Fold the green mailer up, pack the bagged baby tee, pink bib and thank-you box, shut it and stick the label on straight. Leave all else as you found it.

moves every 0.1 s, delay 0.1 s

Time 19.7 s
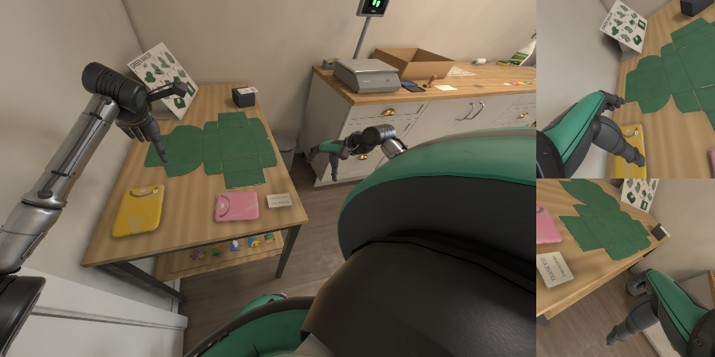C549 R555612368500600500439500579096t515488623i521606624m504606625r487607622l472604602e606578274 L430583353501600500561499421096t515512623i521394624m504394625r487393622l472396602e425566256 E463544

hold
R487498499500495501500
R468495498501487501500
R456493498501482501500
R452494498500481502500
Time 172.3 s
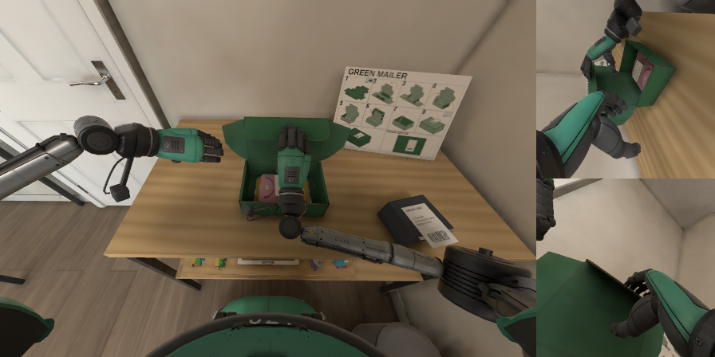C551 R515585349504528596501404528076t515503624i521594625m504594625r487592622l473588610e593588268 L458588343502577564400500503068t515495624i521411626m504412625r487411622l472410609e380555251 E501545

Ri500494500m500494500r500499500l500504499
Rm500493500
Ri500494500
Rm500492500
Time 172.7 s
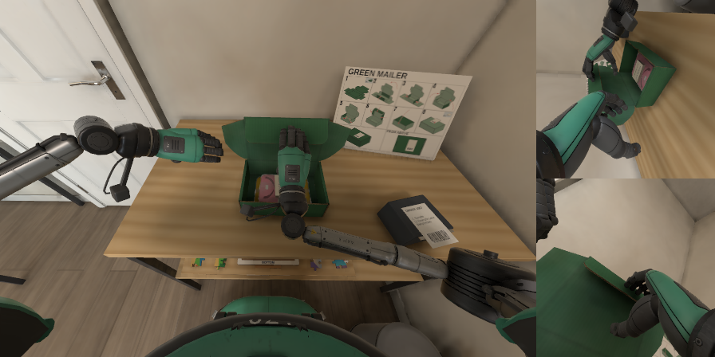C551 R515586349503533594501406533075t515503624i521592625m504594625r488591622l473591609e593588267 L458588343502577564400500503068t515495624i521411626m504412625r487411622l472410609e380555251 E501545

Ri500495501
Rm501492500
Rm501492500
Rm501492499
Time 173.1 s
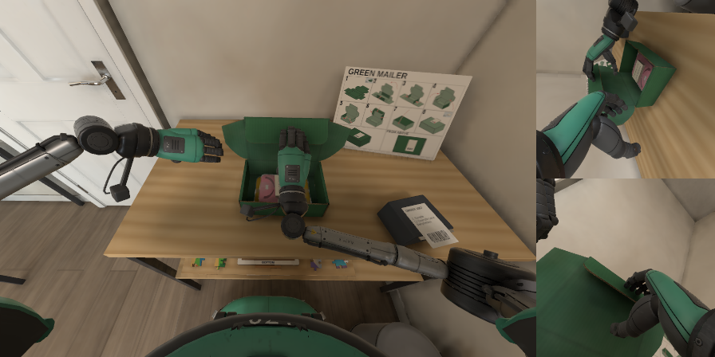C551 R515586349503533594501406533073t515503624i521590625m504592625r488591622l473591609e593588267 L458588343502577564400500503068t515495624i521411626m504412625r487411622l472410609e380555251 E501545

R502503489496499500500 L501500500500501500500t500506500i500494500m500494500r500494500l500494498
R506505468490496500500 L503500500501502500500t500509500i500491500m500491500r500491500l500492497
R509506461487494500500e527492481 L505499499501503500500l500493497
R511507469487493500500i499500500m499497500 L505498498501504500500
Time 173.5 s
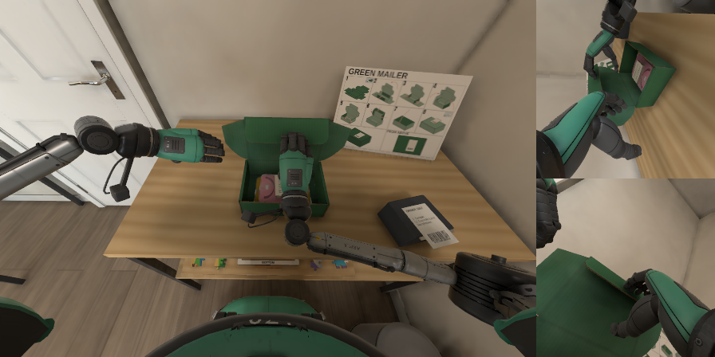C551 R516587340500541591500409541069t515503624i521587626m505587625r488591622l473591609e600586262 L459588343503576565400500505082t515502624i521404626m504405625r487404622l472404607e380555251 E501545

R512509483487493499500i500503500m499499501 L504499499501504500500
R513510494488492499500m499504501 L504499500500504500500
R514510500487491498500m500505501 L504499500500504500500
R515508503486490497500m500504500 L505499499501504499500
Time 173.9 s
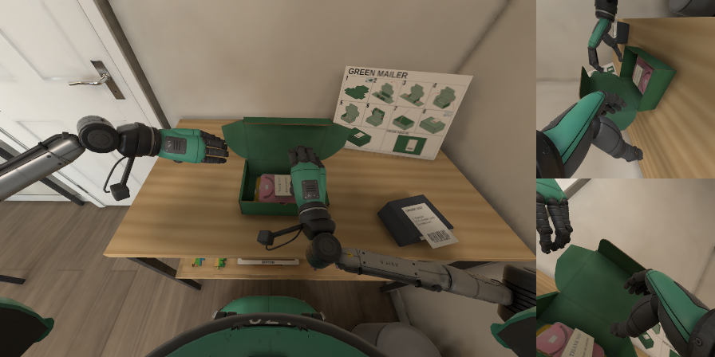C551 R521592333491558581493418557070t515503624i521589626m504587625r488591622l473591609e611578257 L461587342507576565401500512086t515504624i521403626m504403625r487402622l473404606e381556252 E501545

R516507505485488496500 L505500499501504500500
R517506507484487495500 L504499499501504500500
R518505508485485493500 L504499499501504500500
R519503508488483491500 L504499499500504500500
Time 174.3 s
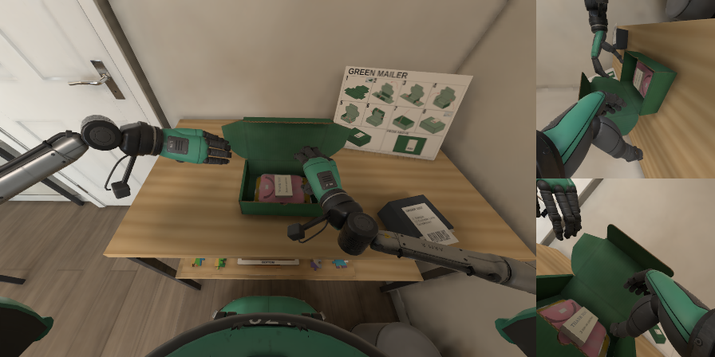C551 R528596335483575563476434572072t515503624i521590626m504590625r488591622l473591609e622563255 L463587342512574566402500518086t515504624i521403626m504403625r487402622l473404606e381558253 E501545

R519501506492481489500t500494500i500506500m500506500r500506500l499506498 L504499499500504499500
R518498504497480488500t500493500i500508500m500507500r500507500l499507497 L504499499501504499500
R515497502501482488500m500506500 L504500498501504500500
R512497501503485490500 L505500498501504500500
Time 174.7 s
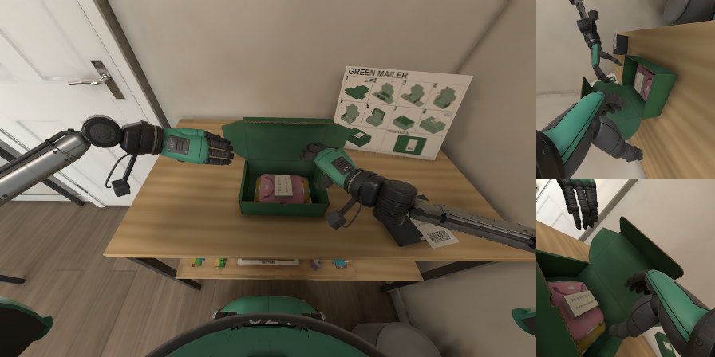C551 R536596337481584551447448566084t515497624i521597626m504596625r487596622l472595607e628549251 L465587341516574566403501523086t515504624i521403626m504403625r487402622l473404606e382559254 E501545

R511497501503486491500r500501500 L505499499501503500500
R510497501504485490500 L504499500500503500500
R509496500505486491500 L504499499500504500500
R508496500505488492500 L503499499501503500500
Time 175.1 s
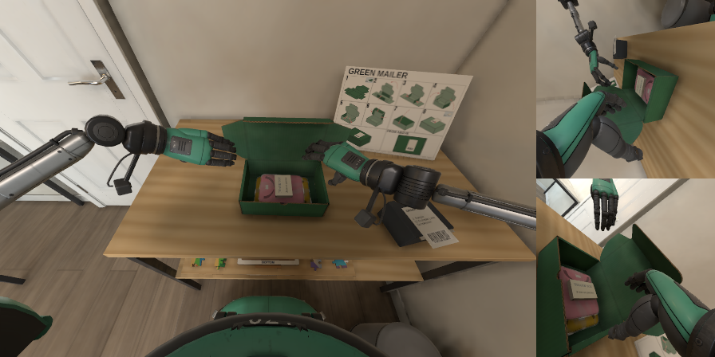C551 R541595337482584552427453550087t515496624i521598626m504597625r487598622l472596607e629543249 L467587341520573565404500529086t515504624i521403626m504403625r487402622l473404606e383560255 E501545

R508497499504488492500 L503499499501503500500
R507498499504489493500 L503499499
R506497500504491494500 L502499500500502500500
R506498500504492494500 L502499500500502500500
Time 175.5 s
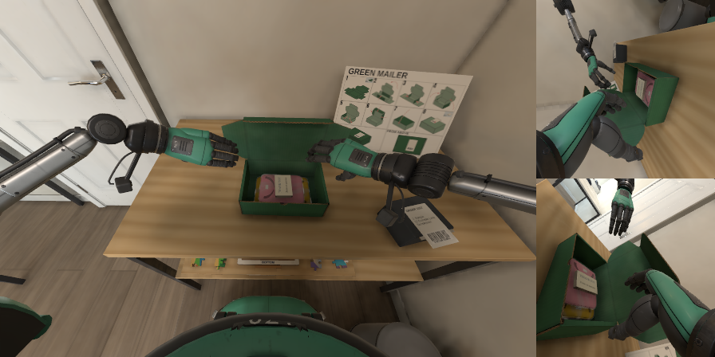C551 R544593337482582554416459534087t515496624i521598626m504597625r487598622l472596607e630538248 L468586340522573565405500532086t515504624i521403626m504403625r487402622l473404606e384561256 E501545

R506497500504492494500 L502499499500502500500
R505497499504491494500 L502500499501502500500
R506495499506487493500 L503500499501503500500
R509494499508483491500 L504499499500503499500
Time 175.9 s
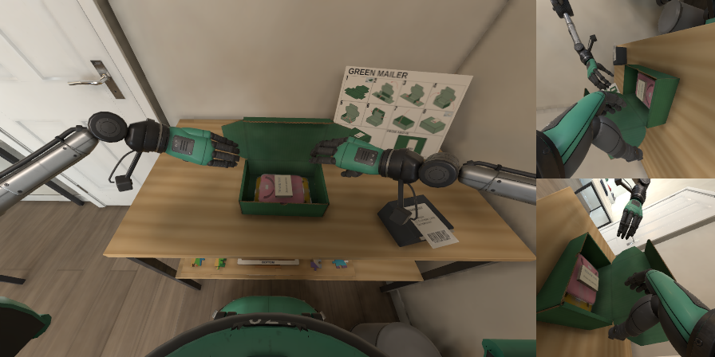C551 R546592337482580557409465520087t515496624i521598626m504597625r487598622l472596607e630537247 L469586340524572565407500535086t515504624i521403626m504403625r487402622l473404606e384562256 E501545

R511493499509481489500 L504499500500503499500
R512493499510481488500 L504499499501504500500
R512493499510481488500 L504499499501504500500
R512494500509481488500 L504499499501504500500
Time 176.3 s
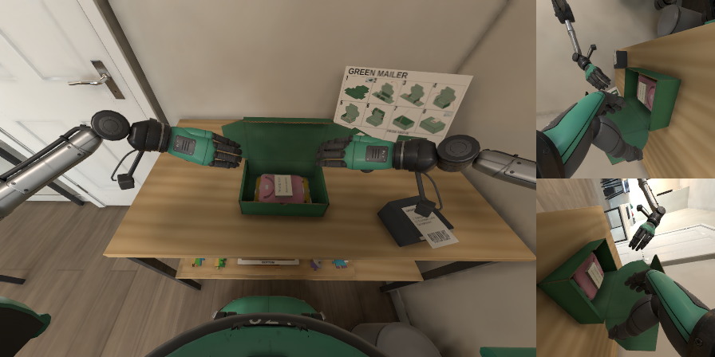C551 R551589337478575562403480490087t515496624i521598626m504597625r487598622l472596607e630537245 L471586340528571564409500541086t515504624i521403626m504403625r487402622l473404606e385563258 E501545

R512494500509481488500 L504499499501504500500
R511494500509482489500 L505499499501504500500
R507495500506488493500
R503498500
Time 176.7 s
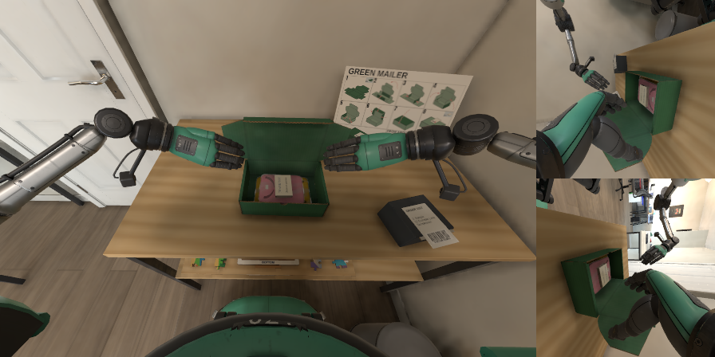C551 R556587337473571565407499463087t515496624i521598626m504597625r487598622l472596607e630536247 L473585339532570563411500546086t515504624i521403626m504403625r487402622l473404606e386564259 E501545

hold
hold
R500505518500498500500e496499518 L501504518500502500500
R501509535500496500500e490501536 L503509535500504500500
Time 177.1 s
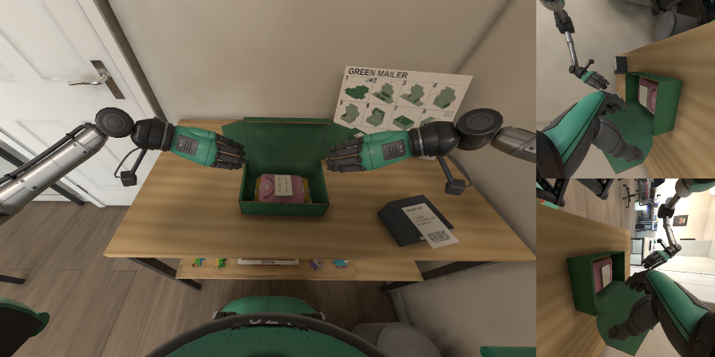C551 R556587338472571565408500461087t515496624i521598626m504597625r487598622l472596607e630536250 L473586340532570563411500546086t515504624i521403626m504403625r487402622l473404606e388566261 E501545

R501511544500495500500e486503542 L506511543499505500500
R501511541500495500500t500503500i500498500m500498500r500498500l500497501 L506511541499505500500t500497500i500502500m500503500r500502500l500503501
R499506528500496500500t500508500i500493500m500492500r500492500l500495502 L505506528t500495500i500508500m500505500r500508500l500505502
R498503513t500501500i500499500m501500500r500495500l500499500 L503502513501501500500t500495500i500510500m500505500r500505500l500505502
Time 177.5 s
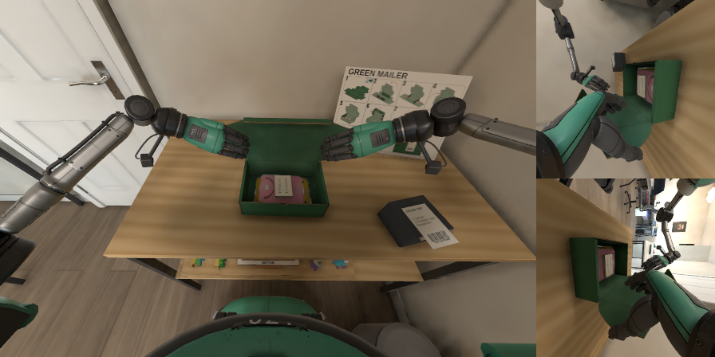C551 R557592355467571562411500454083t515498624i521596626m504596625r487596622l473593608e623538265 L476591357537571560415501552082t515502624i521404626m504405625r487403622l473407608e399571273 E501545

R498500504t500506501i500499500m500499500r500495500l499501500 L502500504t500495500i500504500m500505500r500505500
R498499502t500502500i500499500m500498500r500498500l499500500 L503500501t500495500i500503500m500505500r500504500
R497500502t500503500i500497500m500495500r500496500 L502500502t500499500i500501500m500501500
R497501503t500504500i500495500m500494500r500495500l500496501 L502500503t500494500i500504500m500501500r500506500l500504500
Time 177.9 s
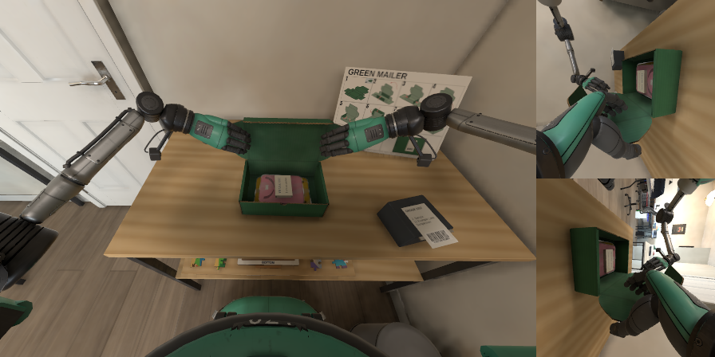C551 R556592358467571562412500453074t515504625i521593626m504592626r488590622l472590609e622539268 L477591360537571560415500553069t515496624i521412626m504411625r487411622l473410609e401571276 E501545

R497501502t500509500i500490500m500490500r500490500l500494500 L503500502t500496500m500505500r500504500
R497500500500502500500t500510500i500490500m500488500r500494500 L503500500500498500500t500491500i500508500m500511500r500505500l499504500
R497500498500505500500t500499500i500490500m500495500r500495500l500496500 L503500497500496500500t500501500i500504500m500510500r500505500l499504500
R496499496500507500500t500494500i500496500m500496500r500496500l500496500 L504500495500494500500i500504500m500505500r500505500l500505500
